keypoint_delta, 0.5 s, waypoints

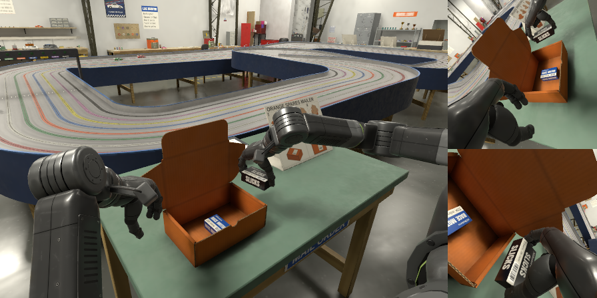R 103 399 681, 19 96 20, -74 0 67, 79, tips 15 -1 125, 24 93 125, 7 93 126, -10 42 56, -22 42 52. L -154 365 435, 4 99 13, -29 13 -95, 36, tips 15 -21 125, 24 -72 126, 7 -72 125, -10 -40 66, -22 -39 60. Base. Camera 534, 0 42 91, 100 -1 0

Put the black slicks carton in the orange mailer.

R421524458486500495527499493t501518501i500490501m500492500r500500500l500500500 L499500499499501496502500505t500500500i500500500m500500500r500500500l500499500 B500500500
